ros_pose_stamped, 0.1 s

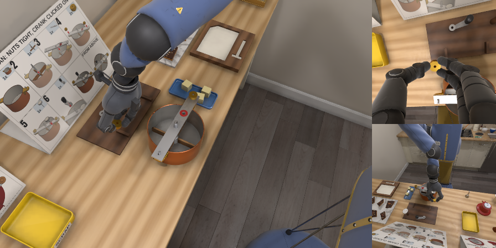R 831 110 150, 19 9 -98, -10 -99 -11, 14, tips 0 -20 176, 15 17 178, -15 17 178. Camera 467 454 901, 22 -50 -84, -86 -50 7
pose: {position: {x: 0.8312, y: 0.1101, z: 0.1496}, orientation: {x: -0.993, y: 0.056, z: -0.094, w: 0.052}}
gripper: {position: 0.0143}
thumb: {thumb_x: 0.0000, thumb_y: -0.0197, thumb_z: 0.1758}
index: {index_x: 0.0152, index_y: 0.0171, index_z: 0.1781}
middle: {middle_x: -0.0152, middle_y: 0.0171, middle_z: 0.1779}

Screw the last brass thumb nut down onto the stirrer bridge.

pose: {position: {x: 0.8064, y: 0.1062, z: 0.1554}, orientation: {x: -0.992, y: -0.074, z: -0.090, w: 0.038}}
gripper: {position: 0.0000}
thumb: {thumb_x: 0.0000, thumb_y: -0.0086, thumb_z: 0.1712}
index: {index_x: 0.0152, index_y: 0.0074, index_z: 0.1748}
middle: {middle_x: -0.0152, middle_y: 0.0075, middle_z: 0.1746}
